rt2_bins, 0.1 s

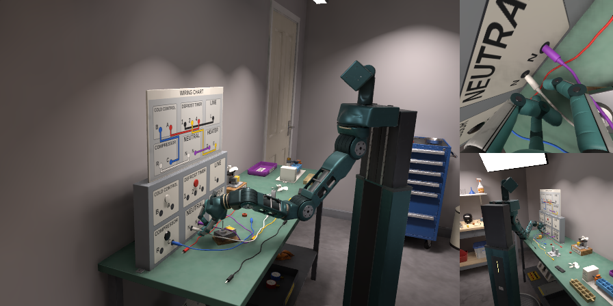R 722 -63 903, 45 -34 -82, -65 50 -57, 32, tips 0 29 107, 19 11 152, -19 11 153. Base. Camera 1097 1207 1504, -35 -91 -21, -93 35 3

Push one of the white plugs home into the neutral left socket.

0 128 128 128 128 128 128 203 128 128 128 125 126 128 132 126 129 128 128 128
